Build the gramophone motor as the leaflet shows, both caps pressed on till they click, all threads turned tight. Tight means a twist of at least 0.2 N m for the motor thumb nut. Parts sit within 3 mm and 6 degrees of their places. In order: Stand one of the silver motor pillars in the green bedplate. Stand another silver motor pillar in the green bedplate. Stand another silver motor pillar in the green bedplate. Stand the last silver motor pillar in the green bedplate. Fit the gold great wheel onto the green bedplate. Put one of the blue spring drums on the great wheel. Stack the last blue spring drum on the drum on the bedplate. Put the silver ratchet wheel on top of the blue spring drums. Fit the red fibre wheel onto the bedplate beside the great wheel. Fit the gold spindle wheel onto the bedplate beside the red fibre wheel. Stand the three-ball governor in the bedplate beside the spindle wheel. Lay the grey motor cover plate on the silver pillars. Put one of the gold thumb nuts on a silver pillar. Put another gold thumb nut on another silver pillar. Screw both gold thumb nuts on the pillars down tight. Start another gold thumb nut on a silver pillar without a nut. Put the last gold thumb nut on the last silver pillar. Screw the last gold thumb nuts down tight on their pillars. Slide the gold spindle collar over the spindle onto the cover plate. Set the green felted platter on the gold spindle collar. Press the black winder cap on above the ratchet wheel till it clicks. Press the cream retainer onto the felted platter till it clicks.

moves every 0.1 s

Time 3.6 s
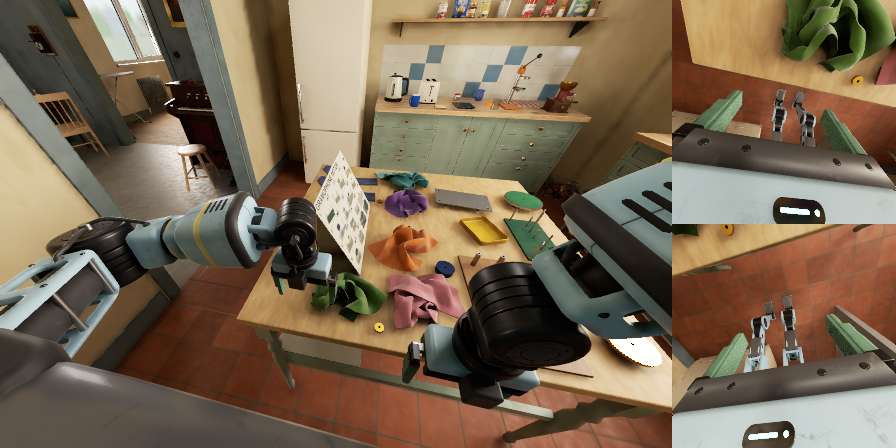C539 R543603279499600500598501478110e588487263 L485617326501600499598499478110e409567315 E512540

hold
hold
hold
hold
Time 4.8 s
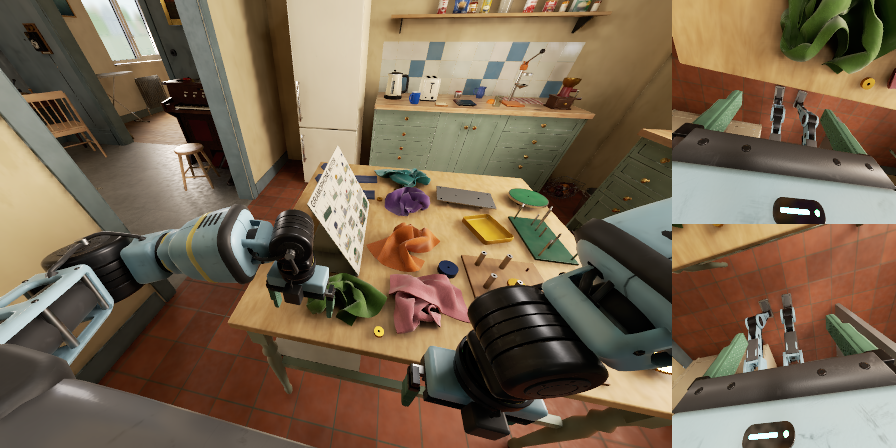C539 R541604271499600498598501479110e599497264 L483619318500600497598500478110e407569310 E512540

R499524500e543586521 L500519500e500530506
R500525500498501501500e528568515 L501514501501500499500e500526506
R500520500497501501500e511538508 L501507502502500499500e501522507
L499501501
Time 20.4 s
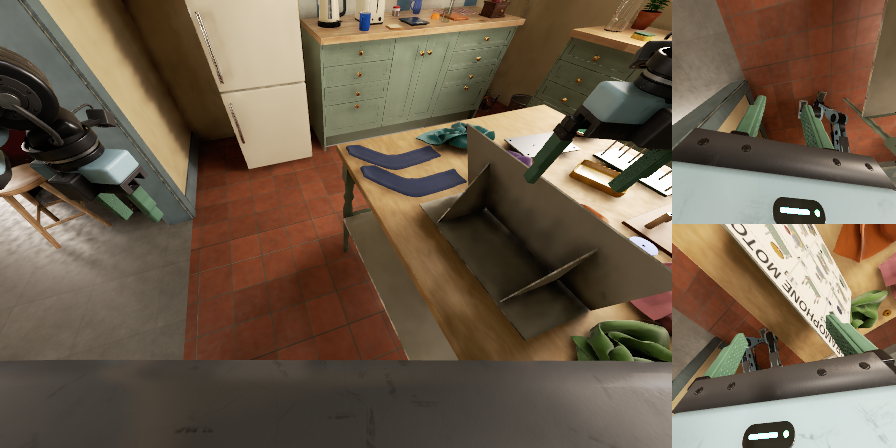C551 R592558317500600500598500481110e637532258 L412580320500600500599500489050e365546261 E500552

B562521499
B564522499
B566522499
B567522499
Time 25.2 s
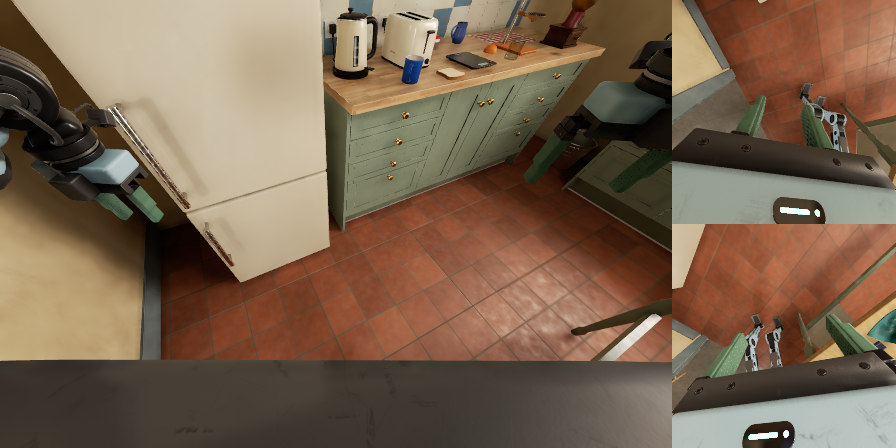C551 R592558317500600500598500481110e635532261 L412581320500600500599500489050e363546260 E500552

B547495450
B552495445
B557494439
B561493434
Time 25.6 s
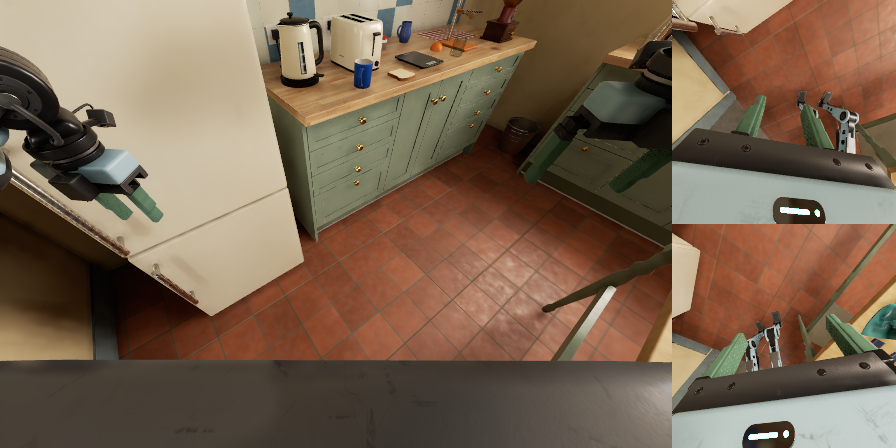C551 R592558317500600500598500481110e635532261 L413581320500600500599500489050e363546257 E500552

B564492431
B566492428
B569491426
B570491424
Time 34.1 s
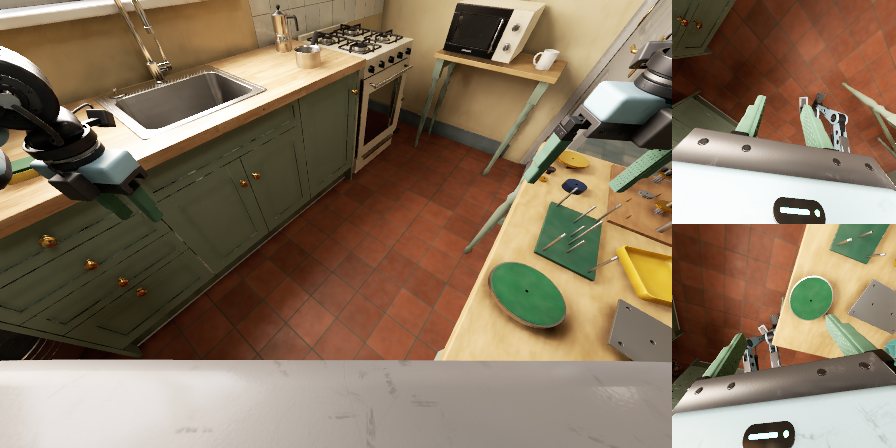C551 R592558317500600500598500481110e636532262 L412581320500600500599500489050e364546259 E500552

B539529439
B540530436
B542530433
B544531431
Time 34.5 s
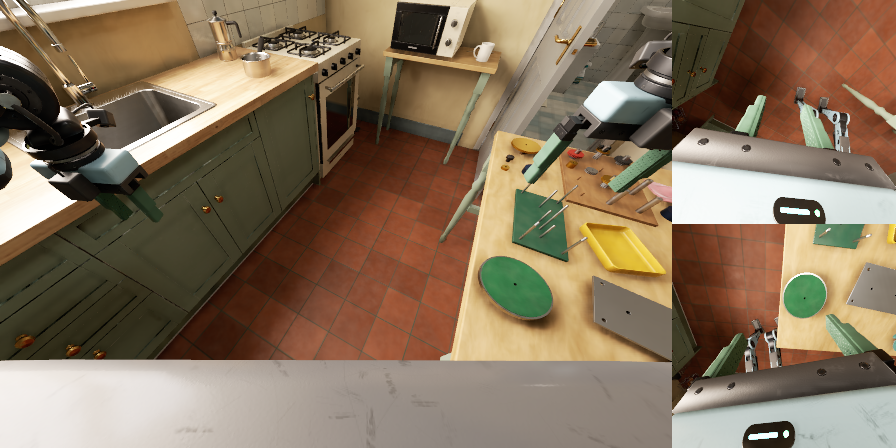C551 R592558317500600500598500481110e637532262 L412581320500600500599500489050e365546259 E500552

B545532429
B546533428
B548534426
B549535424
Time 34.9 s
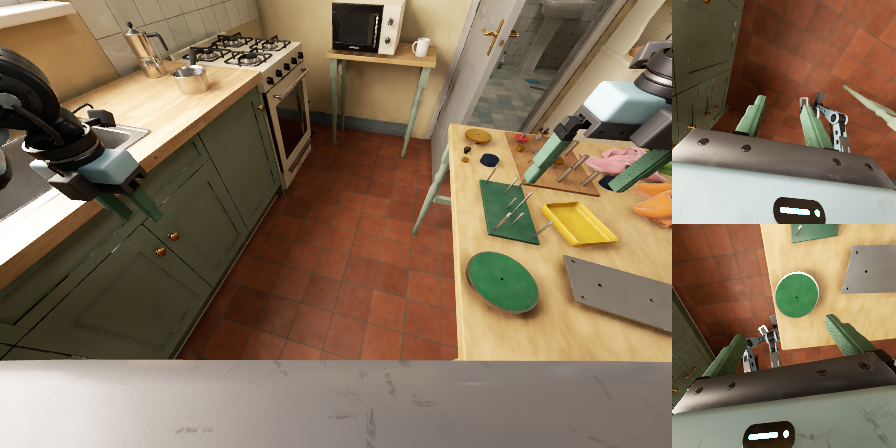C551 R592558317500600500598500481110e637532263 L412581320500600500599500489050e365546258 E500552

B549535423
B550535422
B551535421
B551536420
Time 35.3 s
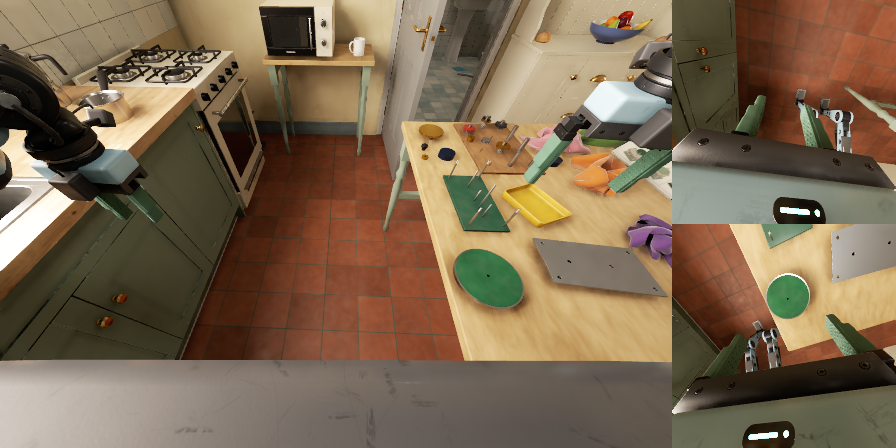C551 R592558317500600500598500481110e637532262 L412581320500600500599500489050e365546257 E500552

B552536419
B552537419
B552537418
B552537418
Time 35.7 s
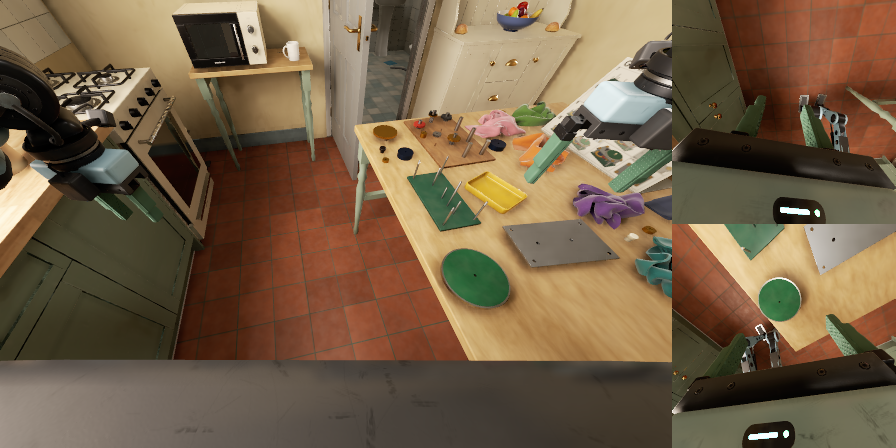C551 R592558317500600500598500481110e637532262 L412581320500600500599500489050e365546257 E500552

B553536419
B553536419
B552537419
B551537419
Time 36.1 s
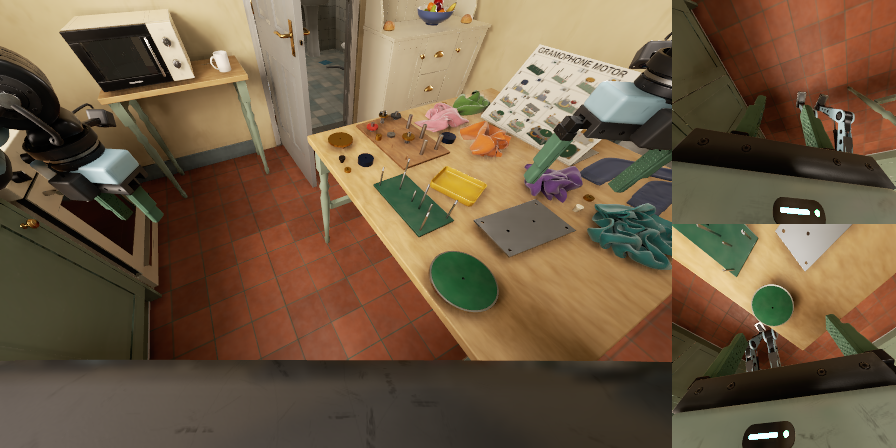C551 R592558317500600500598500481110e637532262 L412581320500600500599500489050e365546257 E500552

B551536420
B550535421
B550535422
B549535423
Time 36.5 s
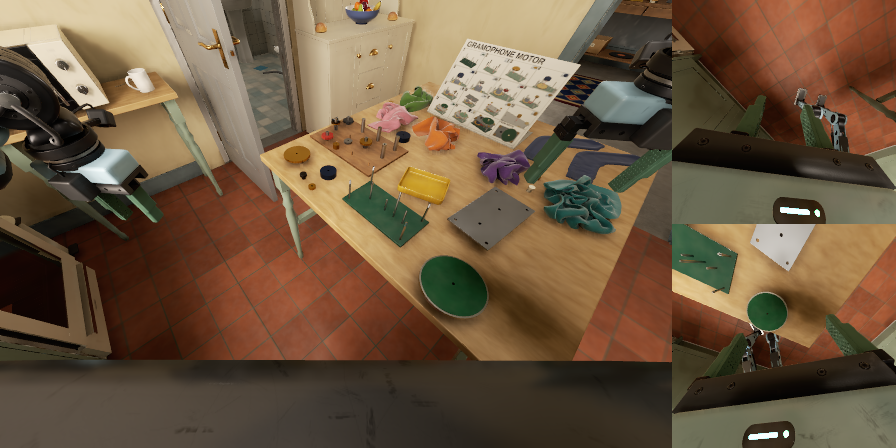C551 R592558317500600500598500481110e637532262 L412581320500600500599500489050e365546258 E500552

B548534425
B547533426
B546533428
B545532430
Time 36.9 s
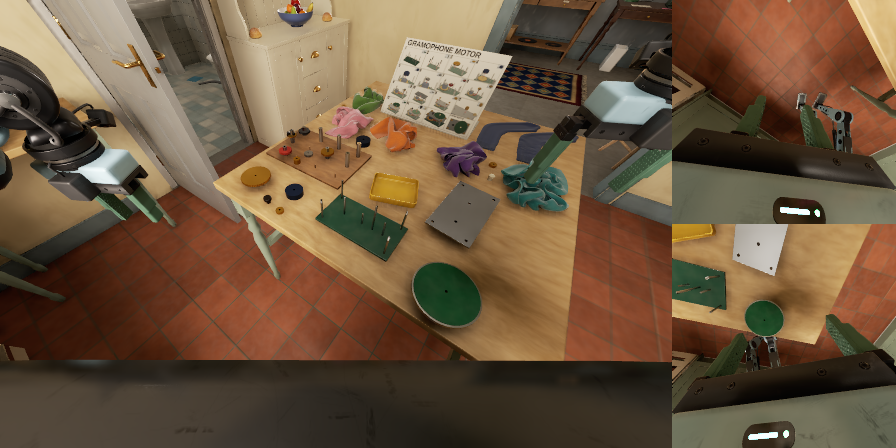C551 R592558317500600500598500481110e637532262 L412581320500600500599500489050e365546258 E500552

B543531432
B542530434
B541530436
B539529439
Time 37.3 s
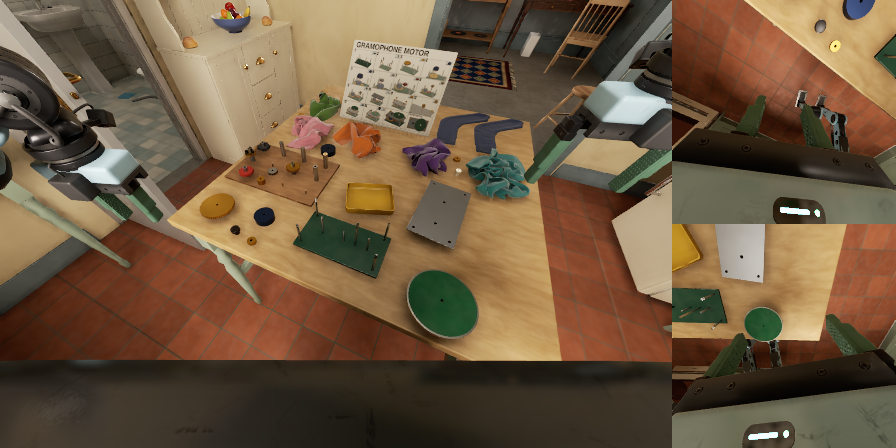C551 R592558317500600500598500481110e637532262 L412581320500600500599500489050e364546259 E500552

B537527441
B535526444
B533525447
B531523450
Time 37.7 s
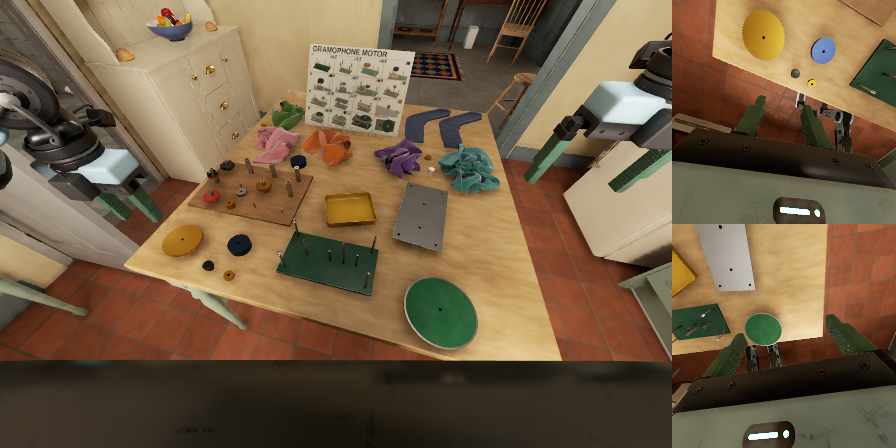C551 R592558317500600500598500481110e636532262 L412581320500600500599500489050e364546260 E500552

B530522453
B528521456
B525519459
B523518462
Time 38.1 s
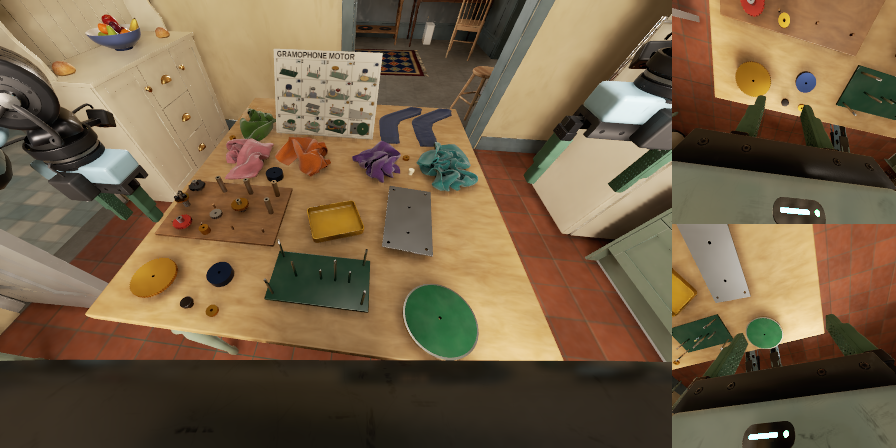C551 R592558317500600500598500481110e637532261 L412581320500600500599500489050e364546261 E500552

B521516466
B519515470
B517513473
B515511476
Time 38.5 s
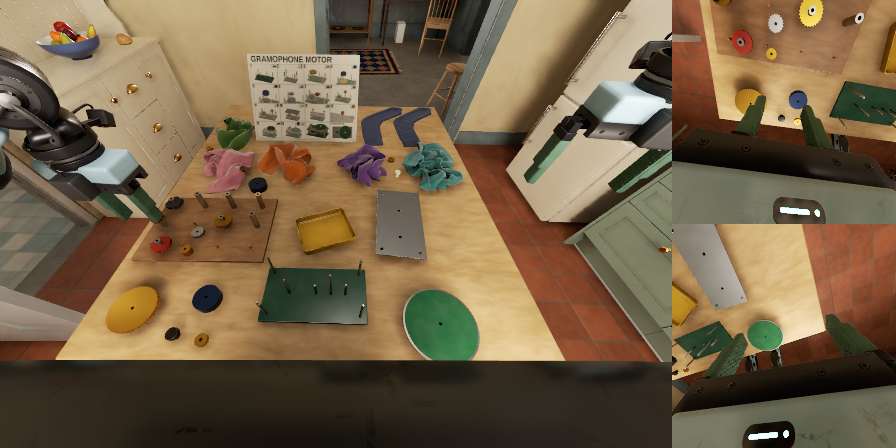C551 R592558317500600500598500481110e636532261 L412581320500600500599500489050e364546262 E500552

B512510480
B510508484
B507506488
B505504491
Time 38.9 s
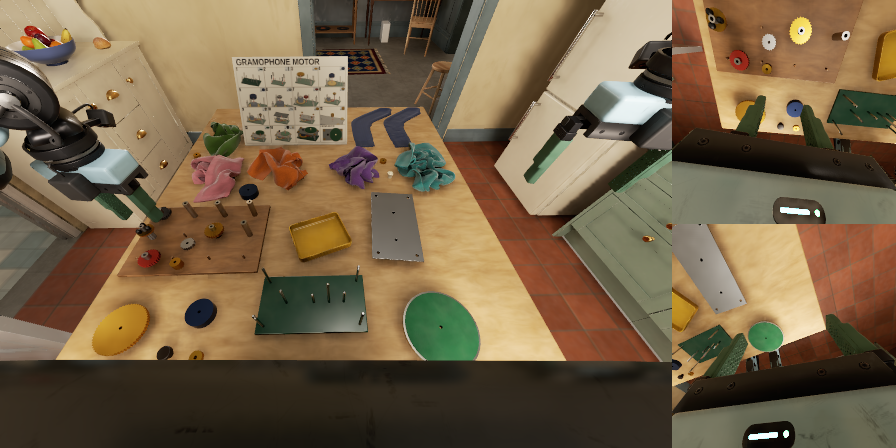C551 R592558317500600500598500481110e636532261 L412581320500600500599500489050e364546263 E500552

B503503495
hold
hold
hold
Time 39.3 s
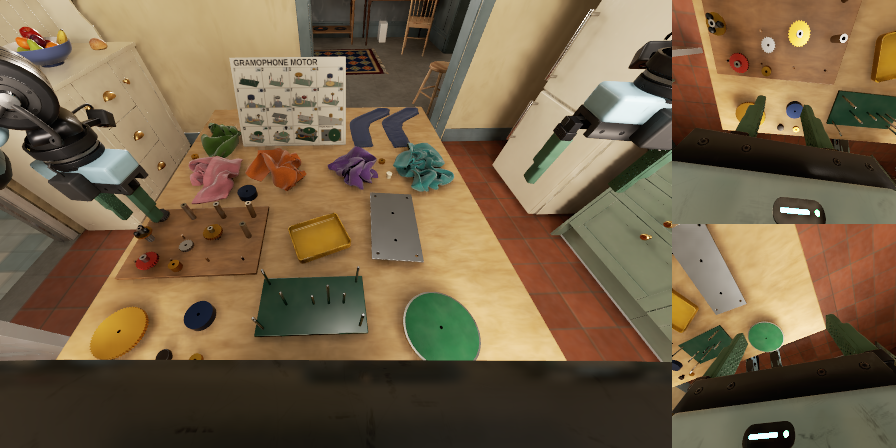C551 R592558317500600500598500481110e636532261 L412581320500600500599500489050e364546264 E500552

hold
hold
hold
L499490502
L497482506500499500497
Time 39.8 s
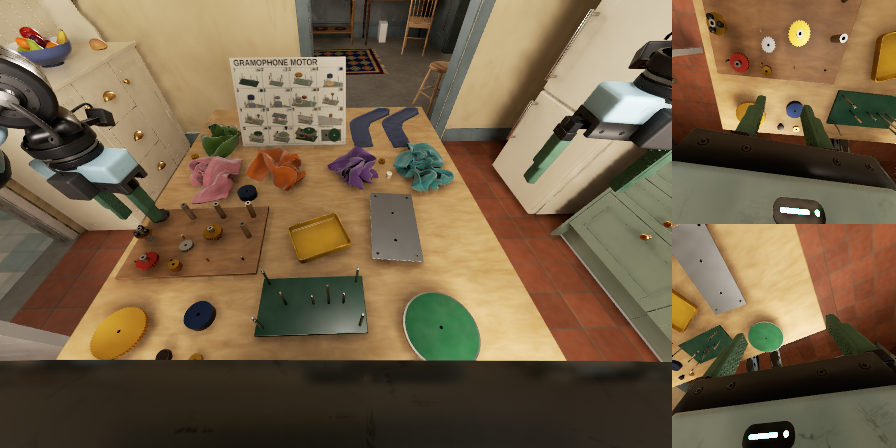C551 R592558317500600500598500481110e636532261 L412579321500600500599500490050e364546265 E500552

L494492515500492500500
L490508523500485500500
L488521529500482500496
L486528532500482500493
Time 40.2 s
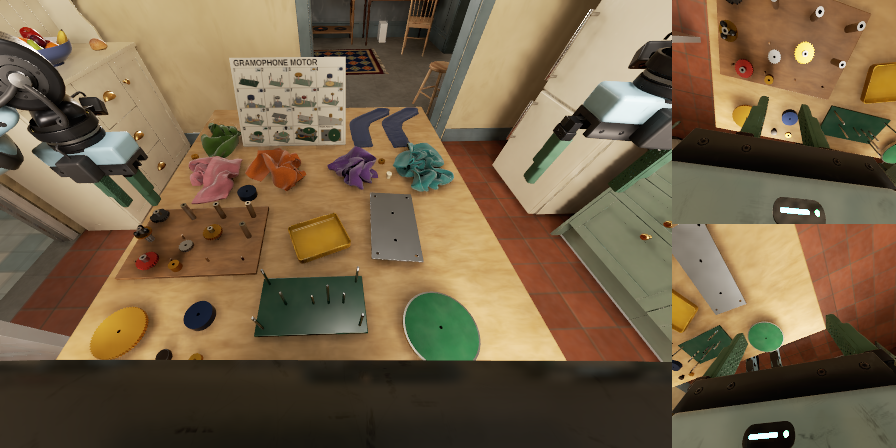C551 R592558317500600500598500481110e636532261 L408581330500600499600500508043e367547269 E500552

L486531533501482500500
L485532533501481500496
L485531533501481500500
L486531533501481501497
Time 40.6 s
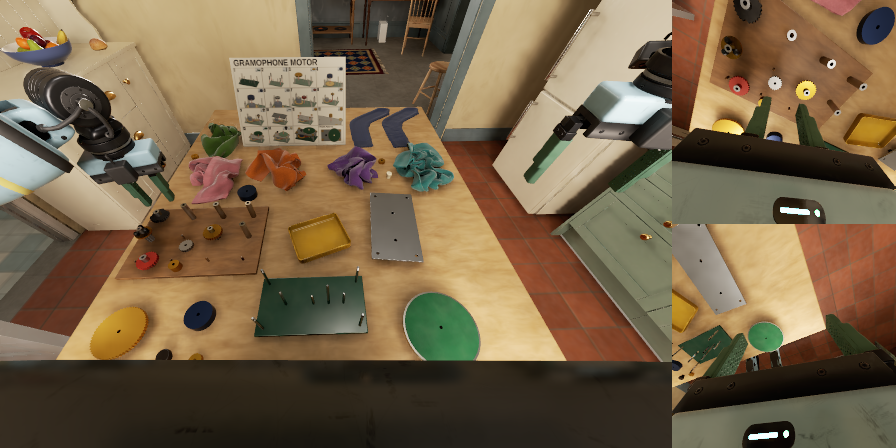C551 R592558317500600500598500481110e636532261 L402594344501600499593499535036e371552275 E500552

L486531533501481501500
L486531533500482500497
L487528531501483500500
L489524526501485501500
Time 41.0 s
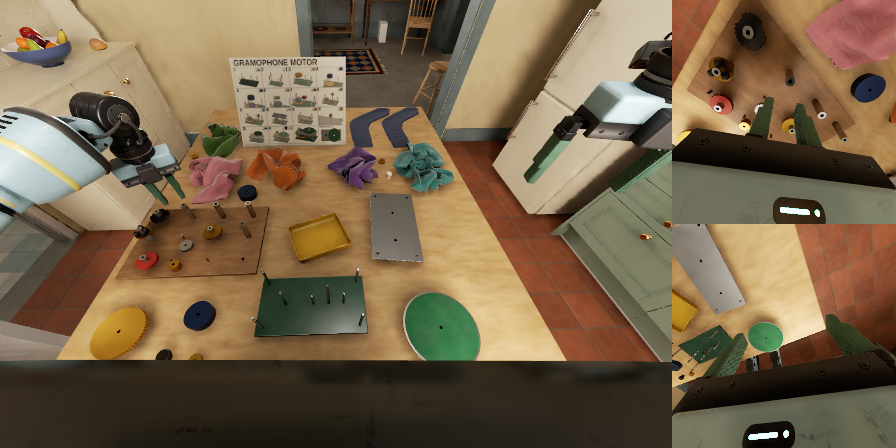C551 R592558317500600500598500481110e636532261 L397608358501600499580500559030e380556283 E500552

L493515515501491501500
hold
hold
hold
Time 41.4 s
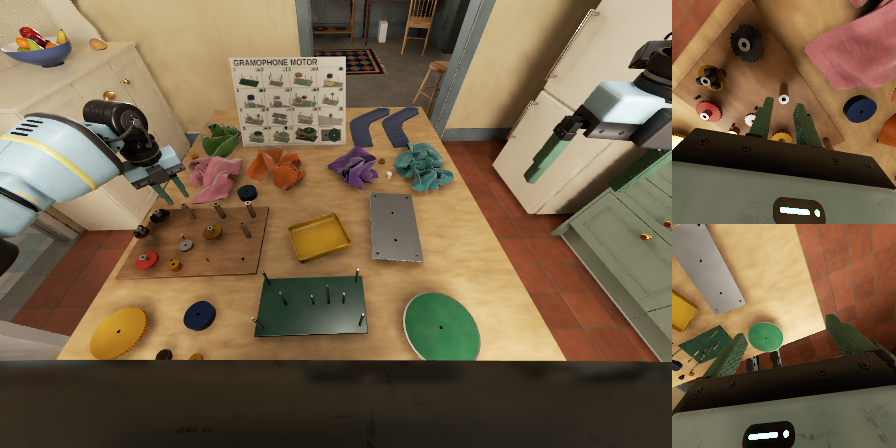C551 R592558317500600500598500481110e636532261 L395611362500600500575500566030e383557286 E500552

L500508501
L501515501
L501518500
L500517500
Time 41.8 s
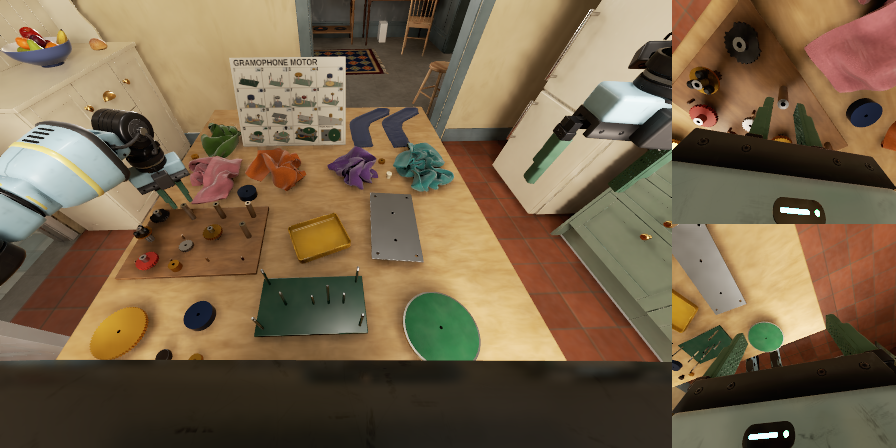C551 R592558317500600500598500481110e636532261 L395616362500600500575500566030e384559286 E500552

L500518500
L500516500
L501509500
L500503500
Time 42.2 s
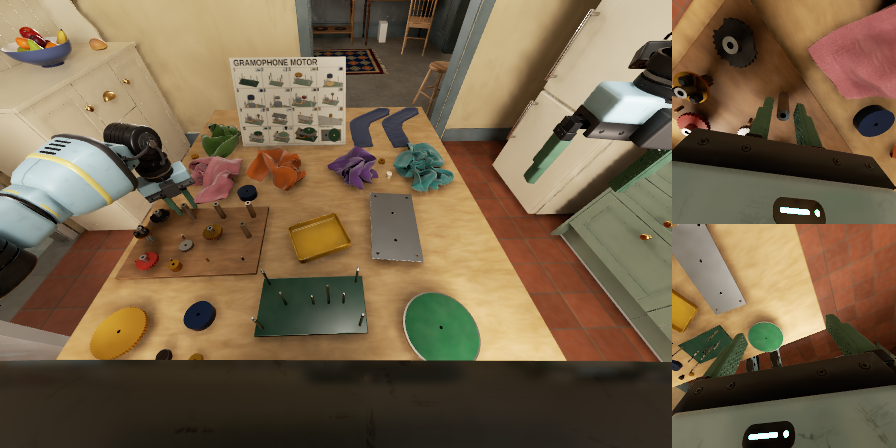C551 R592558317500600500598500481110e636532261 L395623362500600500575500566030e384562286 E500552

L500500500
L500500500500500499494
hold
L500500500500500500494
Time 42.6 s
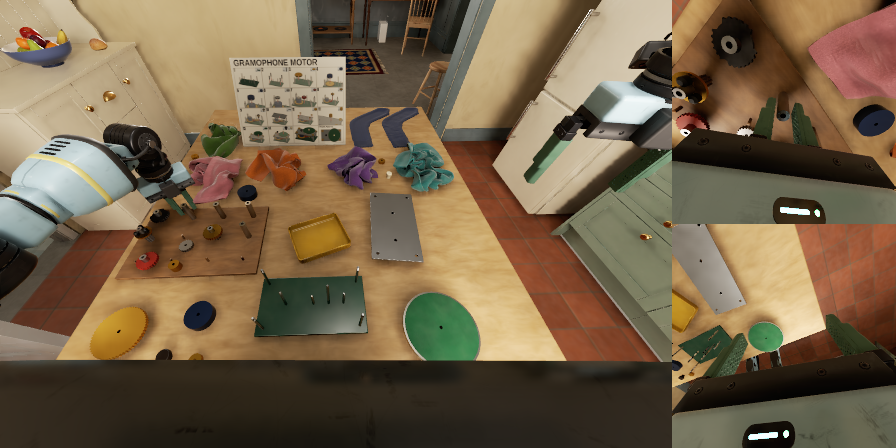C551 R592558317500600500598500481110e636532261 L395623362500600500576500566024e384562286 E500552

hold
L500500500500500500494
hold
hold
hold
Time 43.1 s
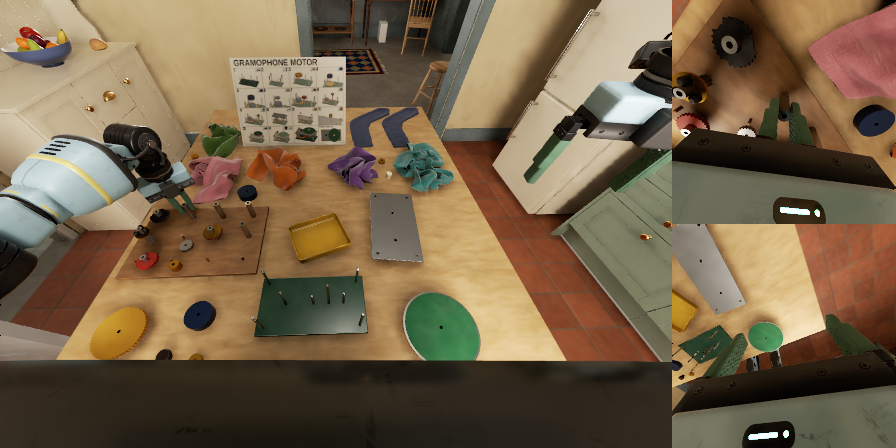C551 R592558317500600500598500481110e636532261 L395623362500600500576500566015e384562286 E500552

L500500500500500500495
L500500500500500500504
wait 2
L500486500
L502473499500499500500
L512466492500496500500
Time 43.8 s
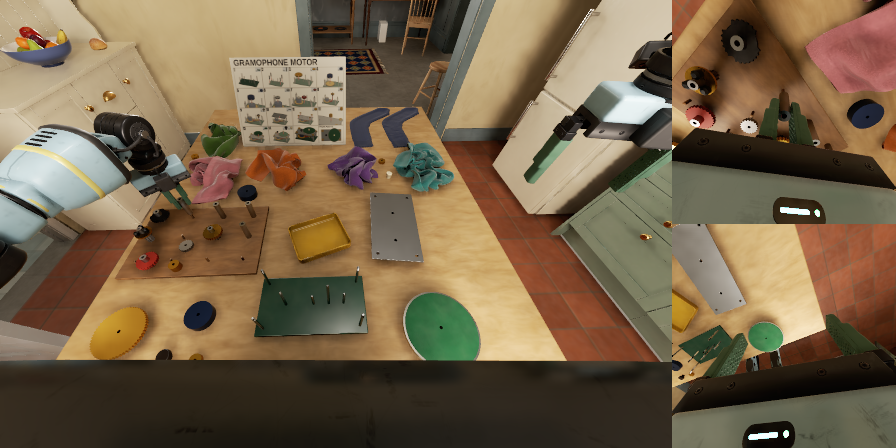C551 R592558317500600500598500481110e636532261 L396615361500600500575500567015e383559285 E500552

L524469484500491500500
L535477478500487500500
L542487473499484500500
L546493471499483500500
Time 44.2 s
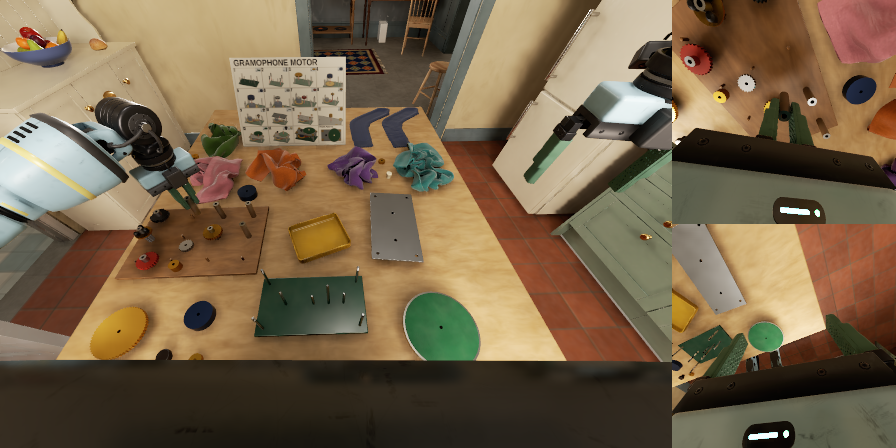C551 R592558317500600500598500481110e636532261 L412607351500600500560500580015e379558282 E500552

L547494471500482499500
L547493471500482499500e501501501
L546493471499482500500
L547493470499483500500
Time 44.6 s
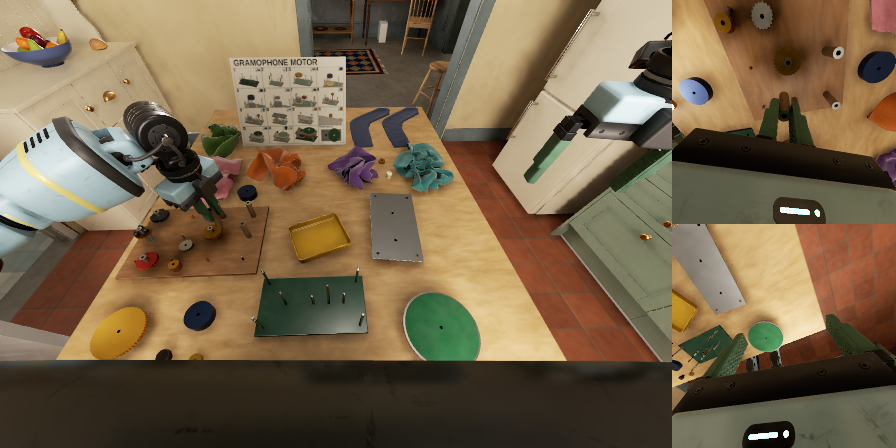C551 R592558317500600500598500481110e636532261 L432603338499600500536500593015e379559282 E500552

L547493470500483499500
L547493471500483499500
L546493472500482500500e515495515
L546493472500482500500e517490517
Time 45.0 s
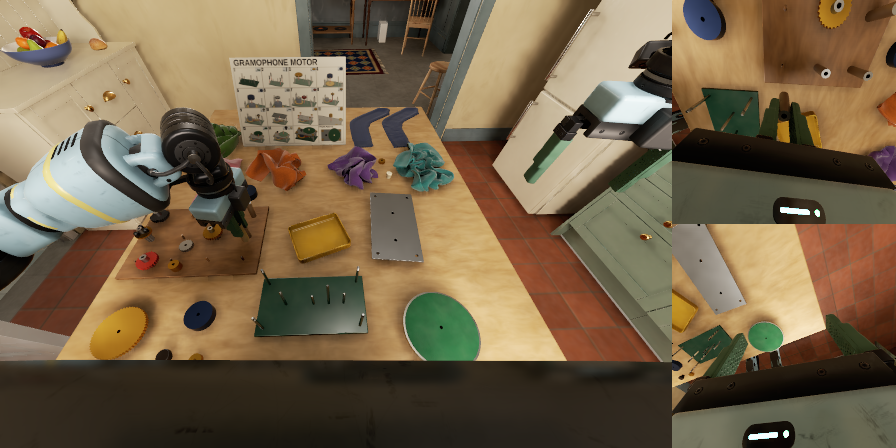C551 R592558317500600500598500481110e636532261 L452600325499600501511499599015e385559287 E500552

L547493471500483499500e521487519
L547493471500483499500e525490520
L546492471500482499500e528487521
L546493471499482500500e532488521
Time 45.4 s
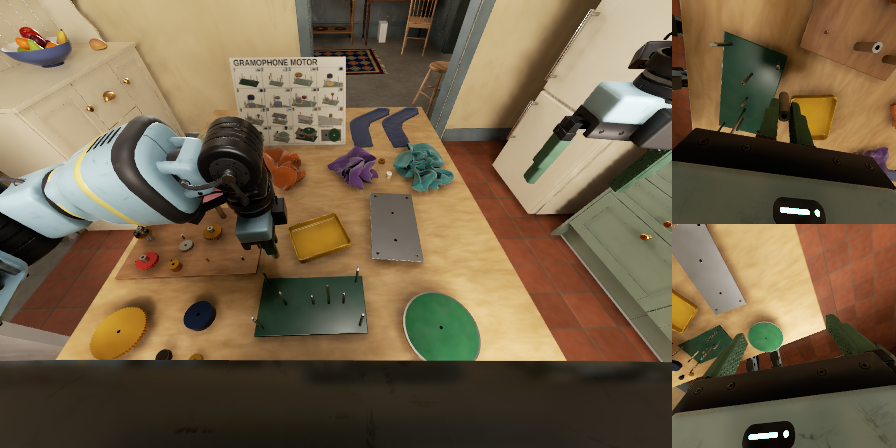C551 R592558317500600500598500481110e636532261 L472597312500600501484499599015e395554295 E500552

L546493472500483500500e536492520
L546492472500483499500e539486519
L546493471500482499500e542486518
L546492471500482499500e547491515
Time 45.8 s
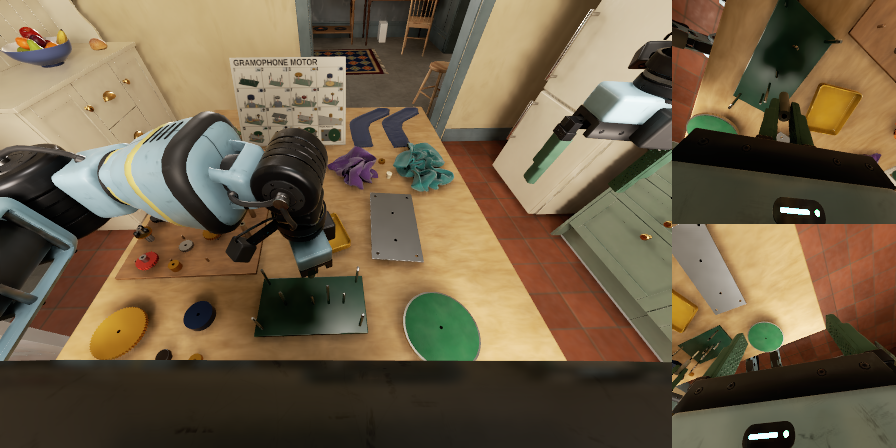C551 R592558317500600500598500481110e636532261 L492594299500600500459500591015e413549303 E500552

L546493471500483499500
L546493472500483500500
L544495473500483500500
L532504480500487499500
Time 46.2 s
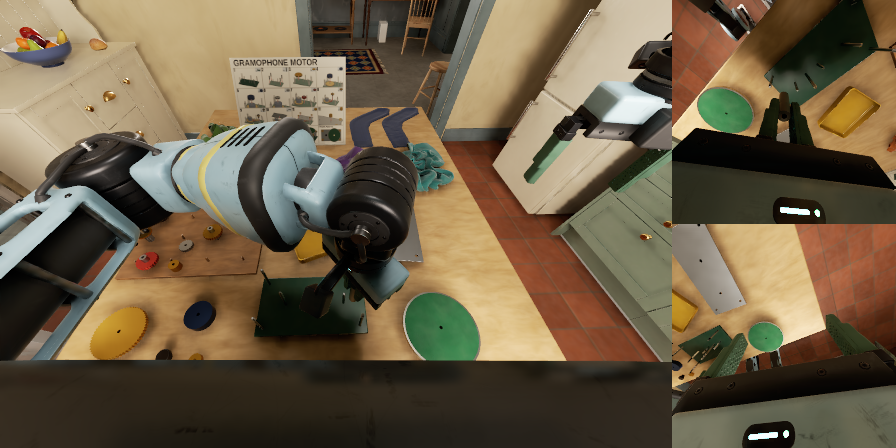C551 R592558317500600500598500481110e636532261 L511592286500600500438499578015e435547307 E500552

L519513488500493499500
L507512495
L502504499500499500500
L500500500
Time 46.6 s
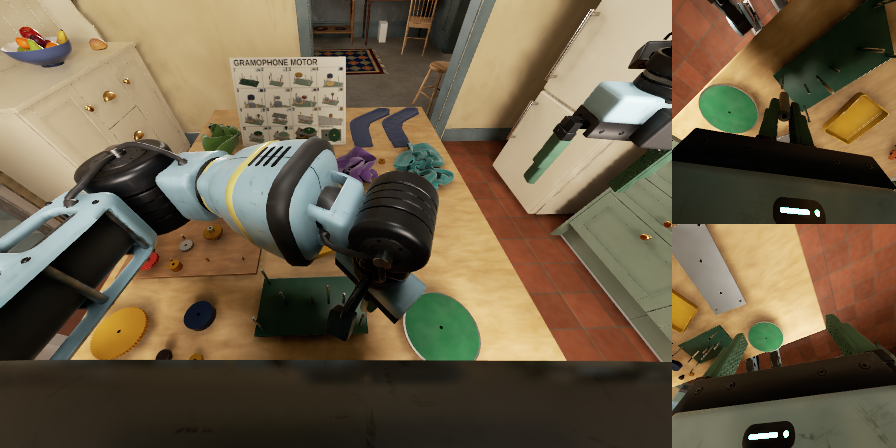C551 R592558317500600500598500481110e636532261 L514595284500600500435500576015e441549307 E500552

hold
L500501500
L500509499499500499500
L500517498
L499517498
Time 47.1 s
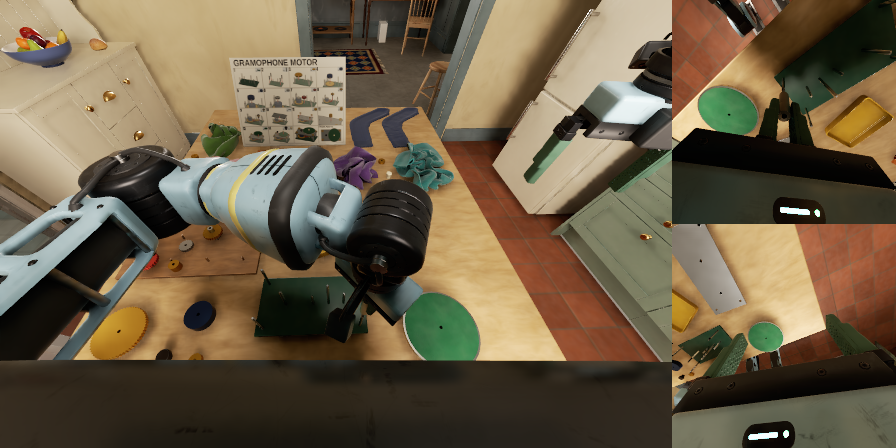C551 R592558317500600500598500481110e636532261 L514599284500600499434501575015e440552307 E500552

L500512499
L500509499
L500509500
L500515500
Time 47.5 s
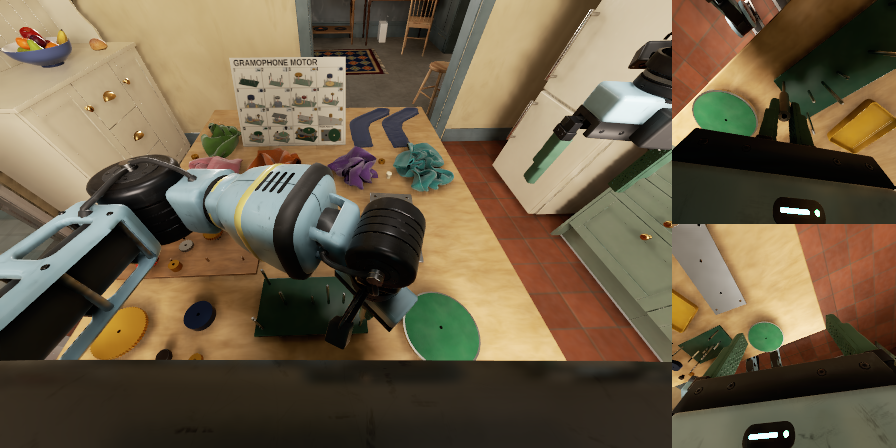C551 R592558317500600500598500481110e636532261 L514604284501600499434501576015e440554306 E500552

L500522500
L500527500
L500528501
L500527501
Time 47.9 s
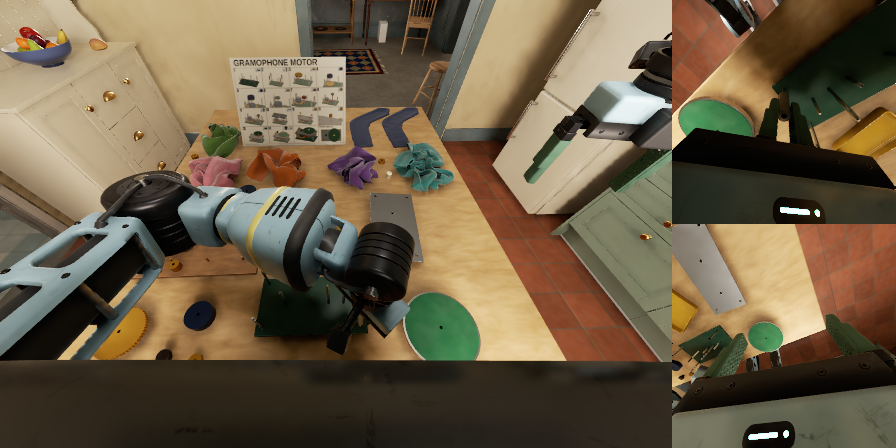C551 R592558317500600500598500481110e636532261 L514615284500600499434501576015e440560305 E500552

L500523500
L500514500
hold
hold
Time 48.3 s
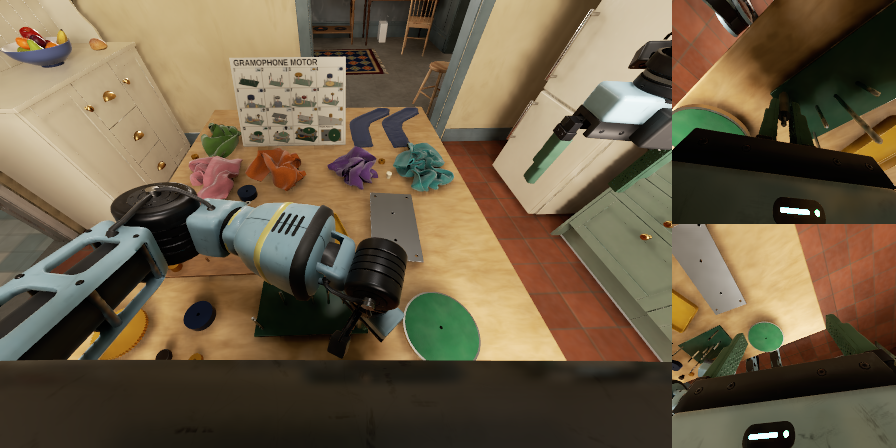C551 R592558317500600500598500481110e636532261 L514622283501600499434501576015e439564304 E500552

hold
L500500500499500500513
hold
L500500500500500500500
hold
